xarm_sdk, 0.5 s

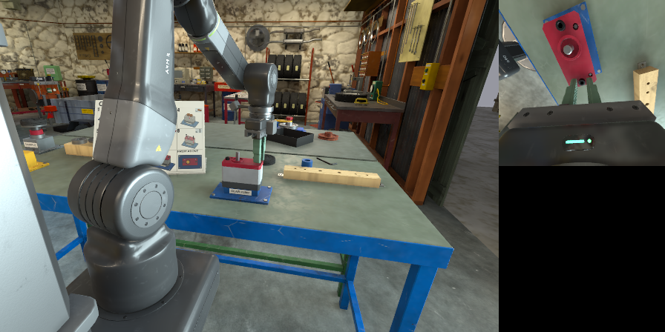R 434 -173 127, 0 0 -100, 97 -25 0, 18. Base. Camera -264 -262 367, 92 15 -36, 17 -98 2
arm.set_servo_cartesian([434.4, -173.3, 126.8, 179.9, 0.0, 75.4])
arm.set_gripper_position(138)
base.move(0.0, 0.0, 0.0)

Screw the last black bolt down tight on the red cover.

arm.set_servo_cartesian([434.1, -173.0, 126.7, 179.9, -0.1, 139.6])
base.move(0.1, -0.1, 0.0)
